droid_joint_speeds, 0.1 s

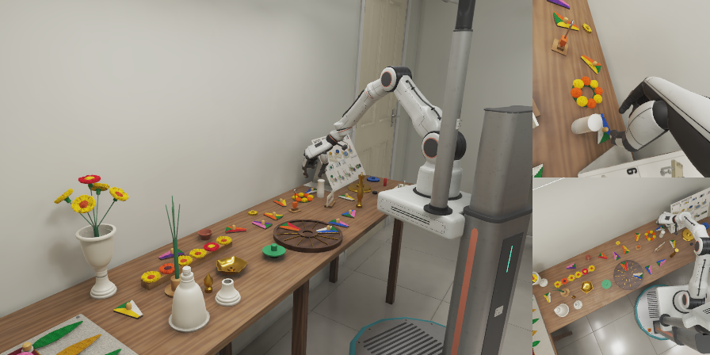R joints 6 45 88 -111 -40 71, 764 40 106, 22 -11 -97, 45 89 0, 28, tips 21 33 176, 22 102 178, 9 62 106, -14 57 94, -30 56 85. Torso joints 578. Base. Camera -822 1272 681, 82 -49 -29, -51 -86 1

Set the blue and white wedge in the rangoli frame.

[0.02, 0.28, -0.18, 0.11, 0.04, -0.18, 0.80, 0.000, 0.000, 0.000, 0.000, 0.000, 0.000, 0.000, 0.000, 0.000, 0.000, 0.000, 0.000, 0.000, 0.000, 0.000, 0.001, 0.000, 0.000, 0.00]
